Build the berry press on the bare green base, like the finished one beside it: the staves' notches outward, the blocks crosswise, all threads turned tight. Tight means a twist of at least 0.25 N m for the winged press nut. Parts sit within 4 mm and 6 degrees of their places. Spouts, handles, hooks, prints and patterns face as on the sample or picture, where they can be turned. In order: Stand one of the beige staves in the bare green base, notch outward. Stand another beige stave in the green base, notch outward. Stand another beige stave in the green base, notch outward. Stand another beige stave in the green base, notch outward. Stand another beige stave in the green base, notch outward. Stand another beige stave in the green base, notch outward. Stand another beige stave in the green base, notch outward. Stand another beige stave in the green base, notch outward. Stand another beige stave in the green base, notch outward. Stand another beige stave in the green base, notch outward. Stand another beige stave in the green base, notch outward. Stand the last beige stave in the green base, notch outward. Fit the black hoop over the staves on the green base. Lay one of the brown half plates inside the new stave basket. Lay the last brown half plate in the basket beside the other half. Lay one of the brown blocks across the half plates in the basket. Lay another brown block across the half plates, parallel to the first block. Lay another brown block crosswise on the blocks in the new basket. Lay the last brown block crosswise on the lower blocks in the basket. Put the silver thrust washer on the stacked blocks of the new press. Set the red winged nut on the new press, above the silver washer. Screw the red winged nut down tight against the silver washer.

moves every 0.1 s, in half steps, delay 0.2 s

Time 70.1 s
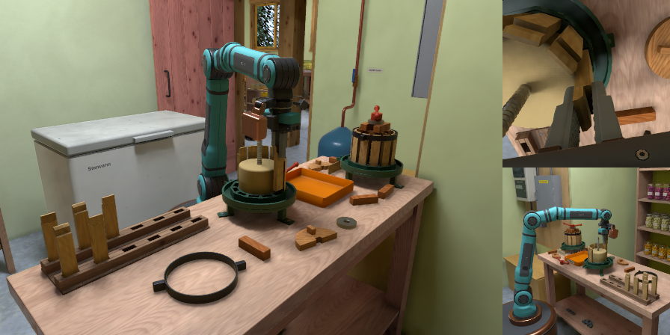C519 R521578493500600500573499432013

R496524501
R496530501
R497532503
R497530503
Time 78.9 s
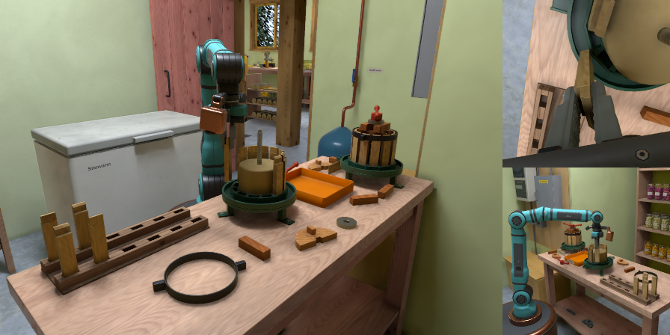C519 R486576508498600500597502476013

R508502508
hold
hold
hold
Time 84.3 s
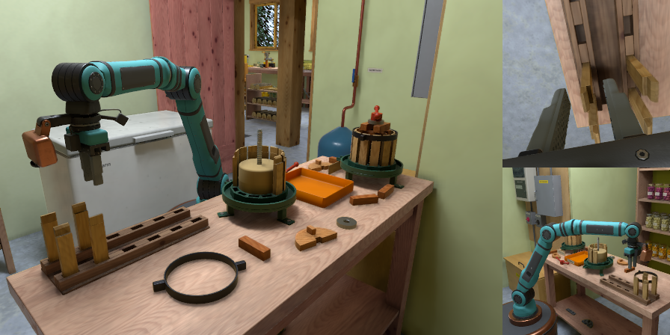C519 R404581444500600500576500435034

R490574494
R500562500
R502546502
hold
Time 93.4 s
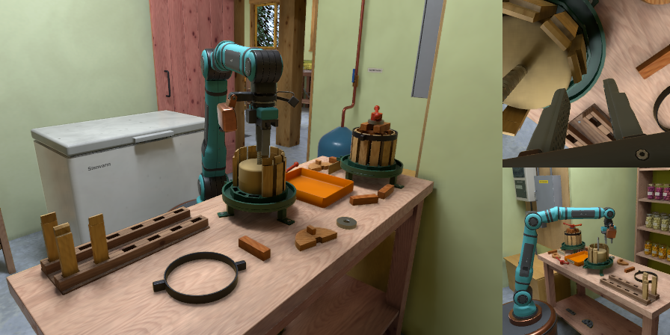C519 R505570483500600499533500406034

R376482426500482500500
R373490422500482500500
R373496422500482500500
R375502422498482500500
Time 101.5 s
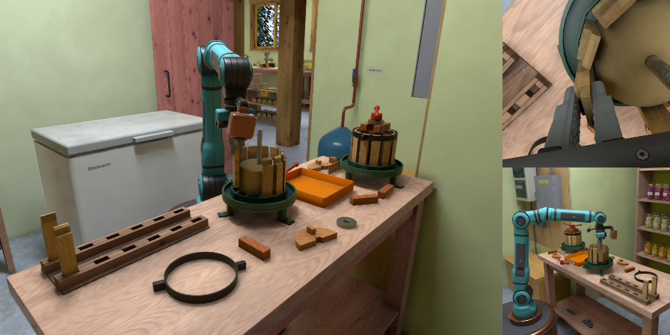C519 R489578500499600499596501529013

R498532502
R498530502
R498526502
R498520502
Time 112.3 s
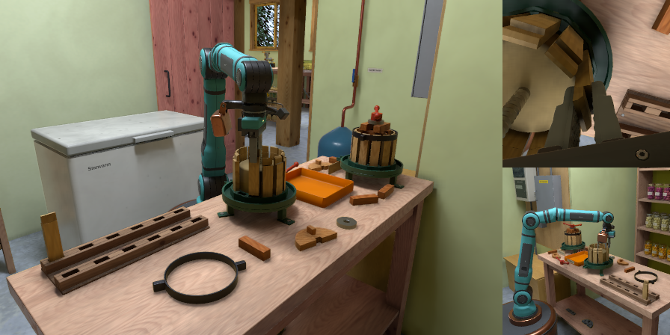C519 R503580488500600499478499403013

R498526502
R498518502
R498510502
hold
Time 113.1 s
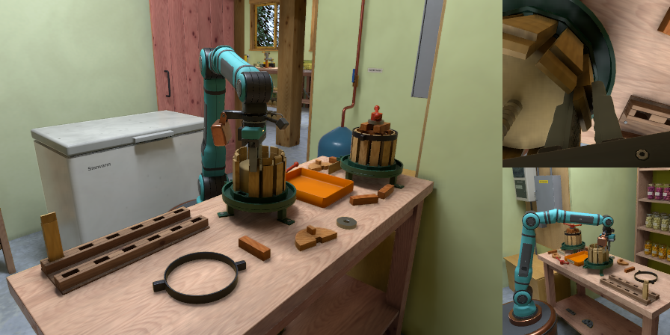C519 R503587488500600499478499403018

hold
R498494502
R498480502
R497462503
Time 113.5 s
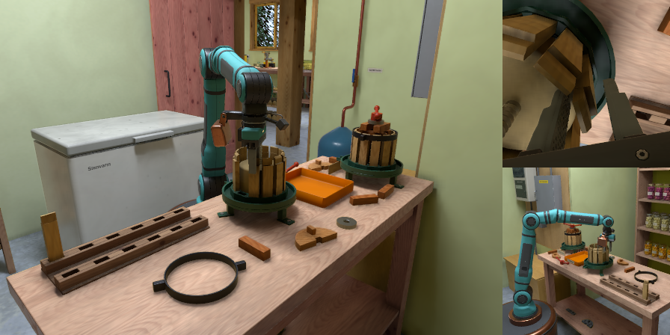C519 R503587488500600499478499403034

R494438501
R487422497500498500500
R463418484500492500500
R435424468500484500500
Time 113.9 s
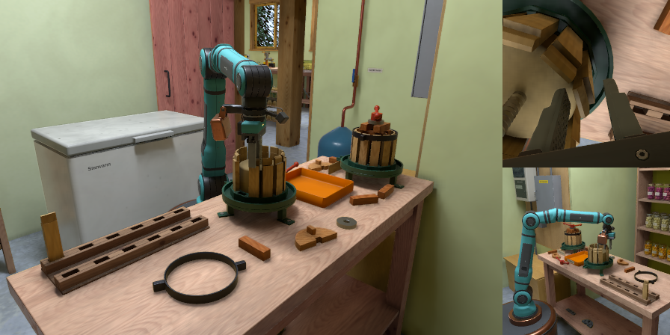C519 R503579487500600499478499403034

R405440452500476500500
R384456442500472500500
R373472437500468500500
R368482436500468500500
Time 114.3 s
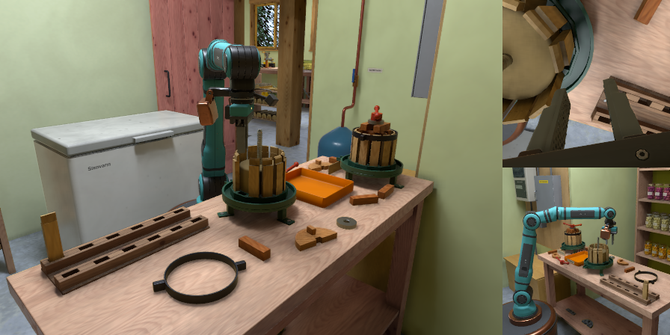C519 R490569481500600499489499401034

R368488434500466500500
R367494432500466502500
R366498432500466502500
R366504432498468502500
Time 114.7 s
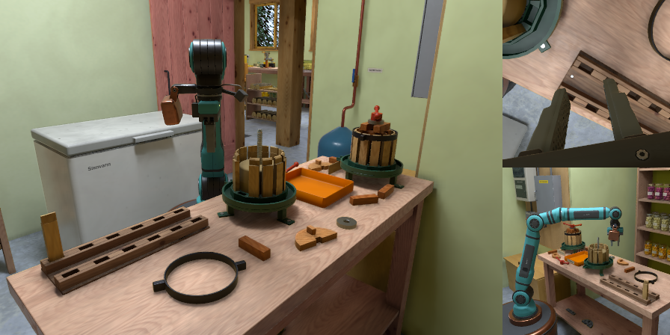C519 R469567470501600500507500400034

R366506434498468500500
R368508434498468500500
R370512433500466502500
R370514433500466502500
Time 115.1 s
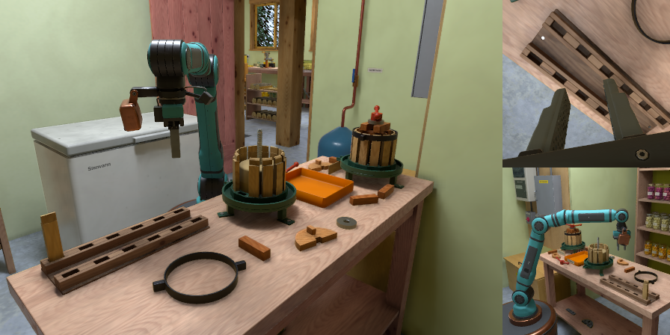C519 R451567460500600500523500403034

R370518433500466502500
R368518434498468500500
R370522433498468500500
R370524435498468500500
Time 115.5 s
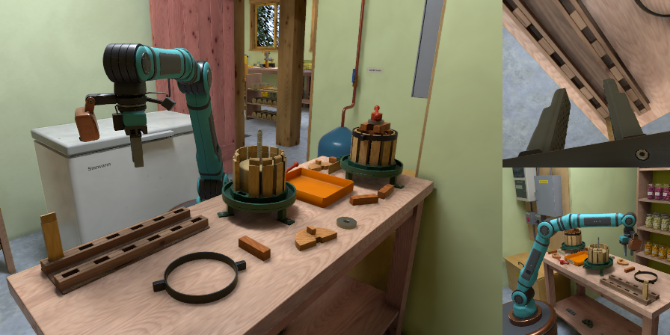C519 R430570449500600500541500409034

R372530435500466502500
R372534435500466502500
R375542436500466502500
R381552439500468500500
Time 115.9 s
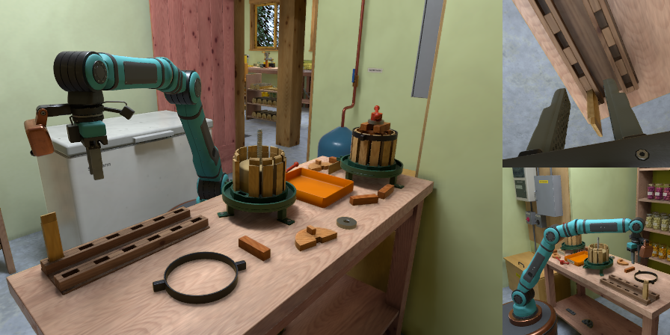C519 R406575437500600500560500420034

R401564451500474500500
R426576462498480500500
R456582477
R479580490
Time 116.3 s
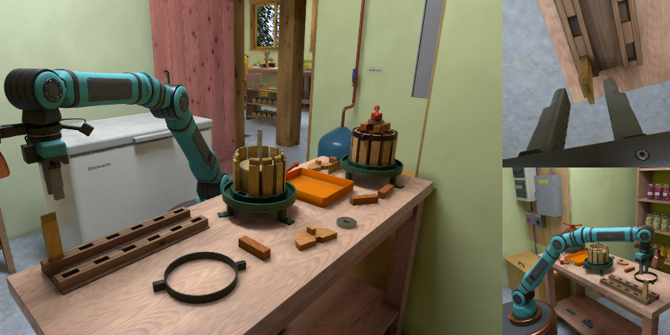C519 R388585427500600500572500430034

R494570499
R500556502
R502534502
R502516502
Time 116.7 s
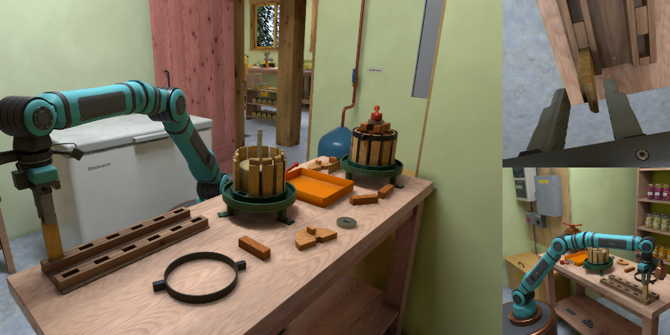C519 R386596426500600500573500432034

hold
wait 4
R505498503
R507498503
hold
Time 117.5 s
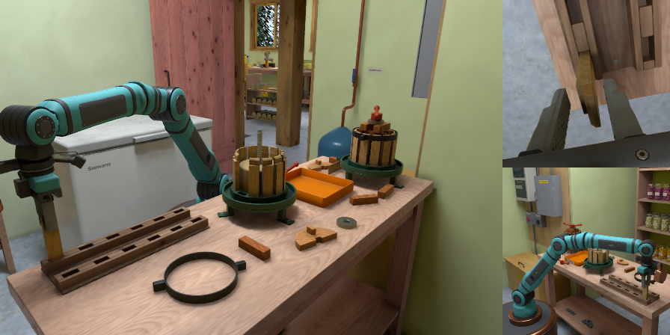C519 R386600426500600500573500432034

R504496501
hold
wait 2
R500496502500500500466
hold
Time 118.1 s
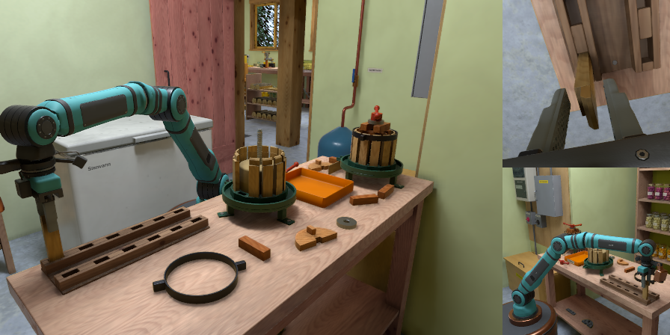C519 R386600426500600500573500432034

hold
R502498502
R502488502
R502472502
R505448503500498500500
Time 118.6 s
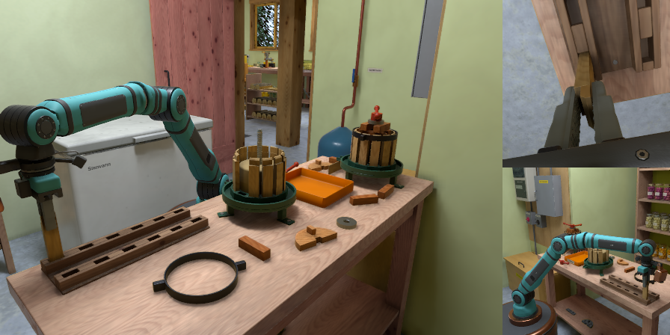C519 R386600426500600500573500432013

R508424506
R524414517500490500500
R550414532500478500500
R579424548500466500500
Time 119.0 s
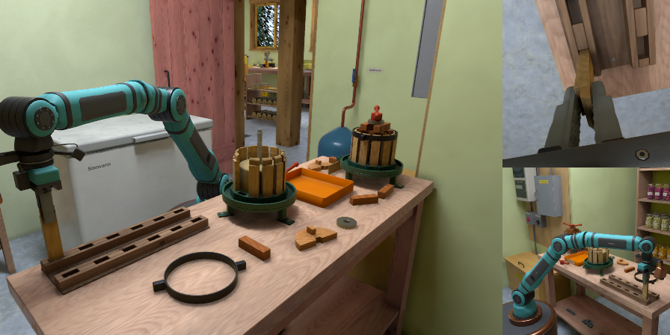C519 R387592426500600500574500432013

R600436561500456500500
R615450570500452500500
R620460575500450500500
R622470577500448500500
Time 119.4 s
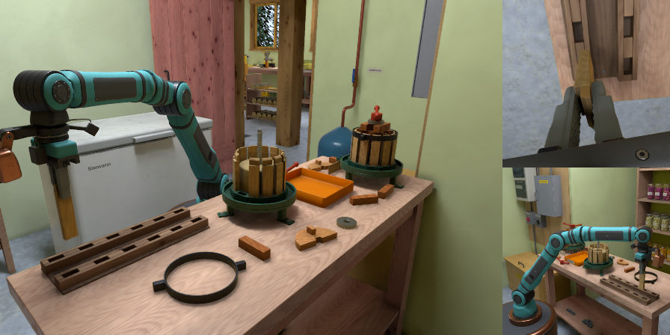C519 R399581433500600500585500447013

R622474577500448500500
R624478576500448500500
R624480576500448500500
R624484576500448500500
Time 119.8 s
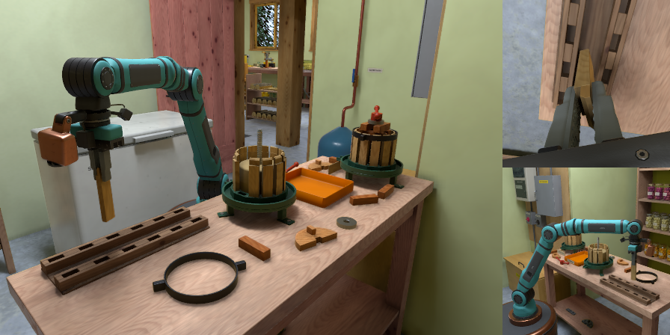C519 R418576445499600500596500474013

R625486578500448498500
R623488579500450498500
R623488579500450498500
R622490577500450500500
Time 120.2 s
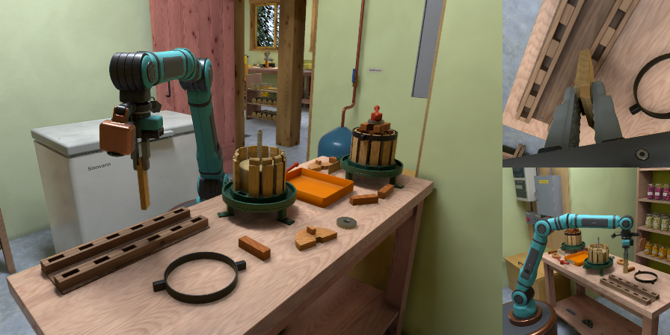C519 R438574457499600500600501503013

R623492579500448500500
R623494579500448500500
R623496579500448500500
R622500577500448500500
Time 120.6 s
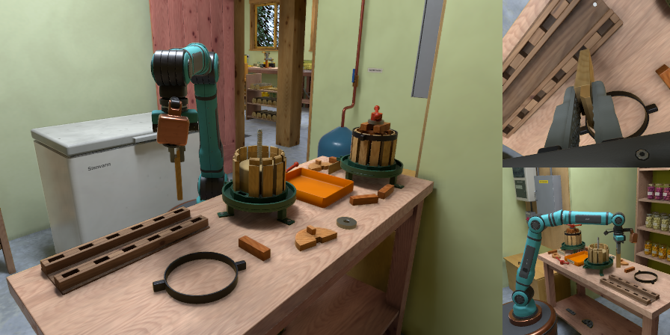C519 R455573468499600499596501527013

R622502577500448500500
R620508575502450498500
R613514573502454498500
R596518562502464498500
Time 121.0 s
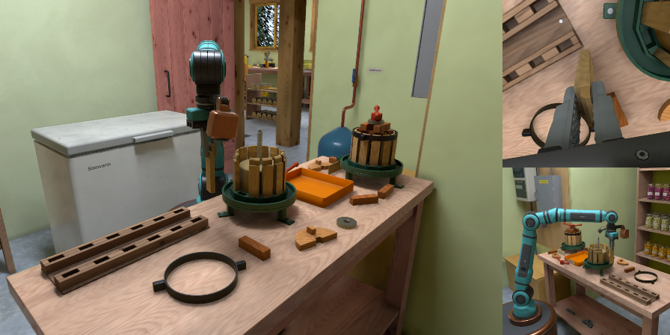C519 R478573482499600499582502557013

R572518547500476500500
R546514531
R524508517
hold
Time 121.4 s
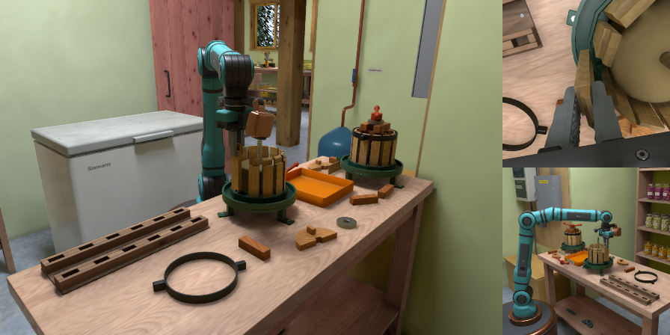C519 R493576491499600499569501572013

hold
hold
hold
hold
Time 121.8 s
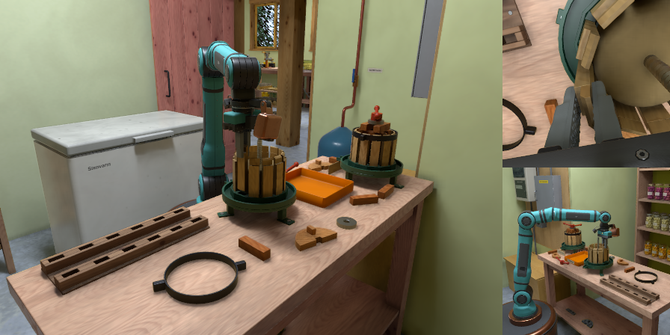C519 R495577492499600499568501573013

R496496501
R494496501
hold
R497498503
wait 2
R498506502
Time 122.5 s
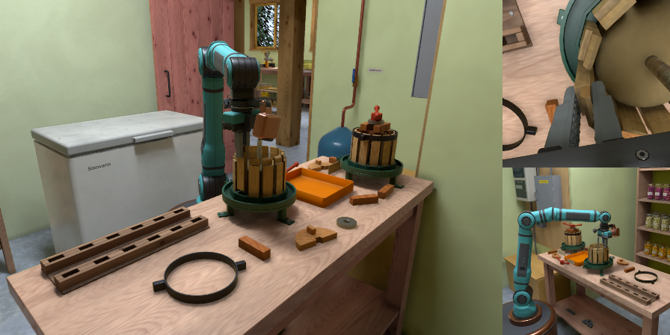C519 R494577492499600499568501573013

R500514502
R500526502
R500532502
R498534502
R498530502
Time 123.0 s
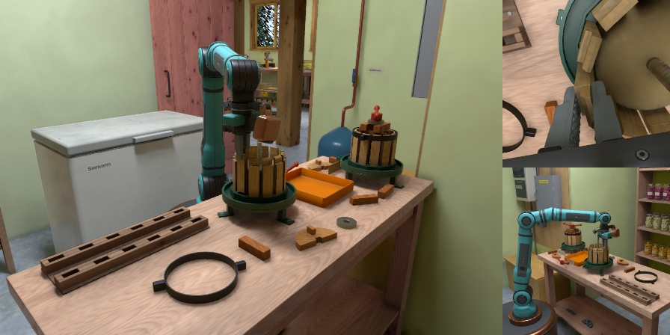C519 R495580492499600499569501573013

R498524502
R498518502
R498510502
R498504502
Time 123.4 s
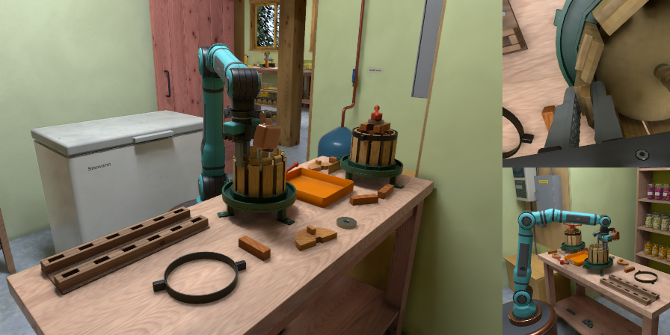C519 R495586492499600499568501573013

hold
hold
R498498502
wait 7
R498498502500500500521
hold
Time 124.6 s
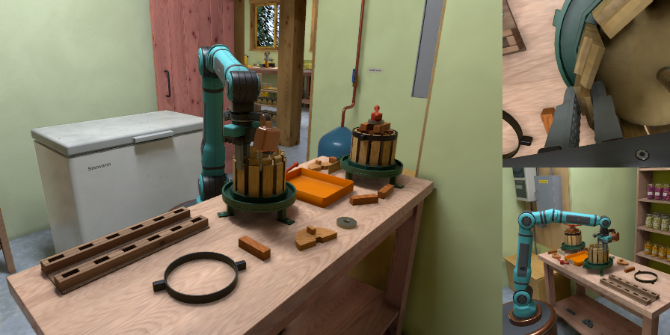C519 R495586492499600499568501573013

hold
hold
R498492502
R498478502
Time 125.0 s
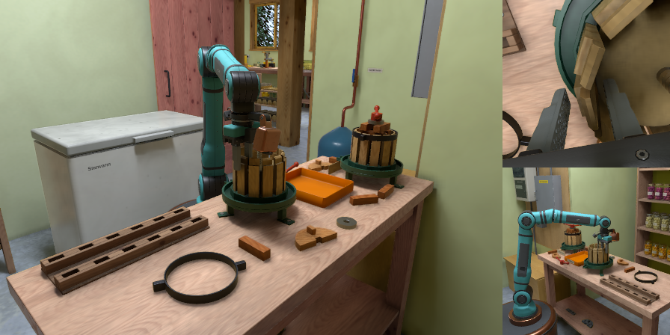C519 R495587492499600499568501573034

R498460500
R500440498
R499430488
R500430463500506498500
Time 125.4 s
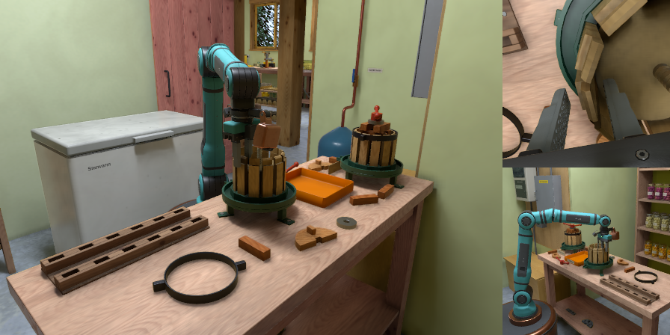C519 R495582492499600499568501573034

R499446433500510498500
R498480402500516500500
R498518384500518500514
R499552377500520500500
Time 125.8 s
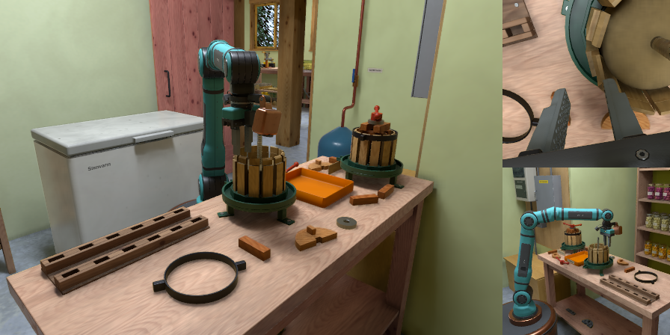C519 R495573484500600499571501570034

R497574380500522500500
R498588384500522500500
R497596388500522500500
R497600390500522500500
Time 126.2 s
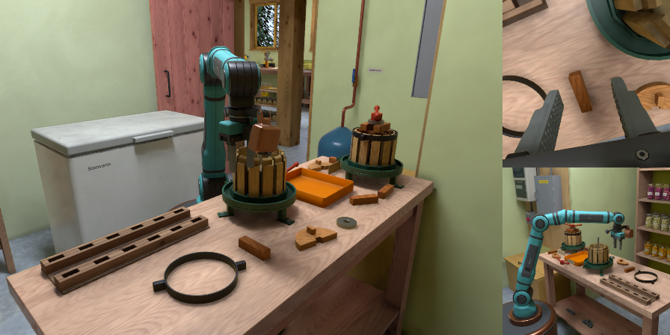C519 R495583464500600500579501561048

R498600392500522498500
R498600392498522498500
R498600392498522500500
R499594396498520500500
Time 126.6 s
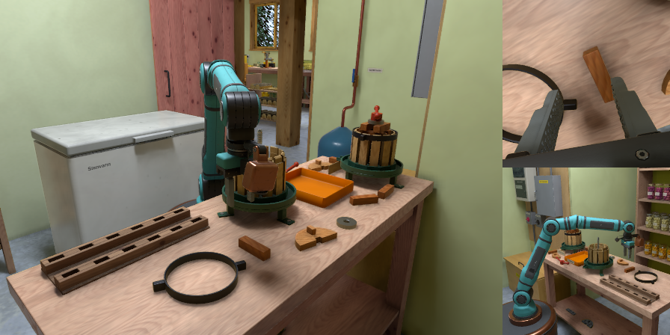C519 R495599446500600500586500551048

R499586404500518500500
R497568425
R498548447500508500500
R498526472
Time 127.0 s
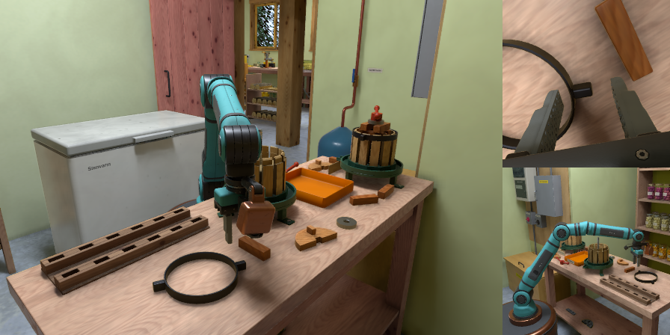C519 R495613431500600500591500542048

hold
hold
hold
R498500502
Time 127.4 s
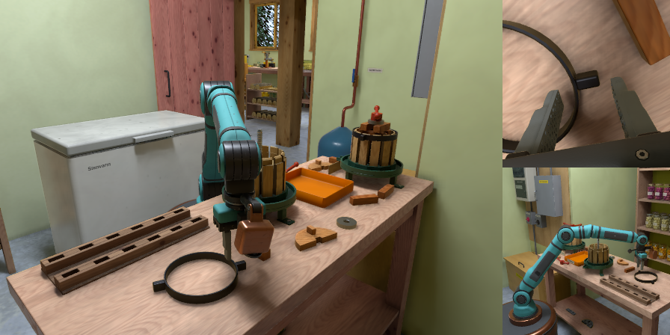C519 R494618426500600500592500540048

R498514502
R498530502
R498538502
R498536502
R498524502498500498500
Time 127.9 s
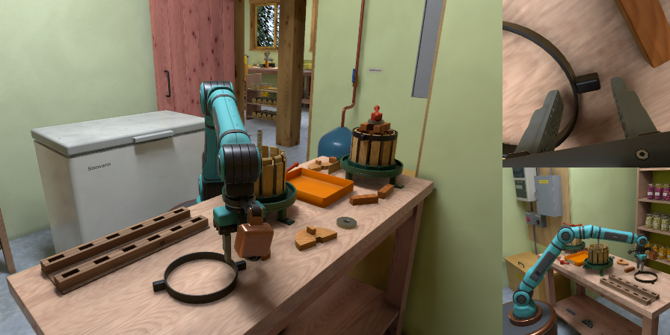C519 R494622426500600500592500540048

hold
hold
R498498502500500500460
R498496500500500500460
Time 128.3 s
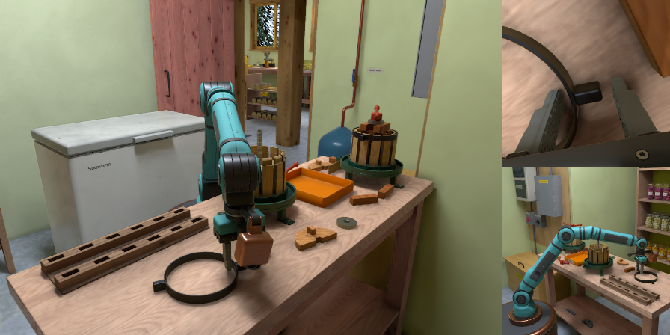C519 R494625426500600499592500540048

R498496500500500500460
hold
R498496502
R498494502
R498492502
R498486502
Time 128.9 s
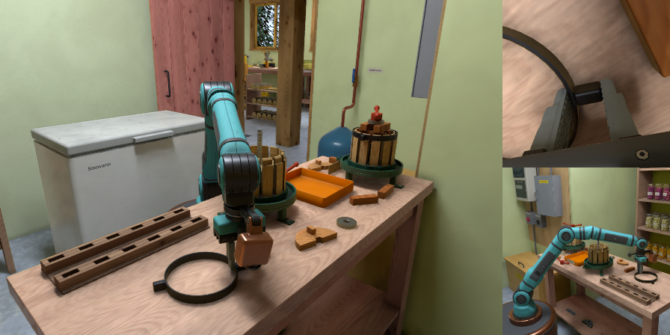C519 R494625426500600500592500540030

R498476502
R498462502
R499450504
R500442510498498502500
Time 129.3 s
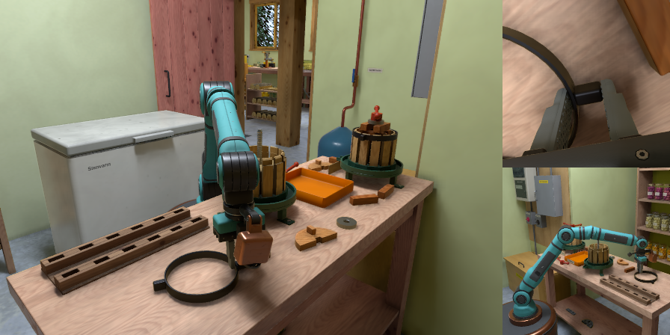C519 R495624426501600500592499540030

R504442516
R504450518
R504464516498498502500
R500478510
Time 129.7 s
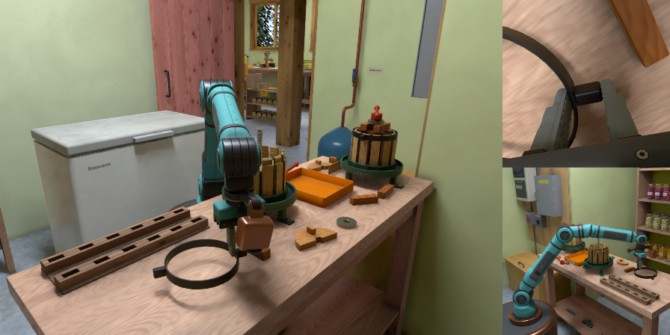C519 R495615428501600500591499541030

hold
hold
hold
R499482504
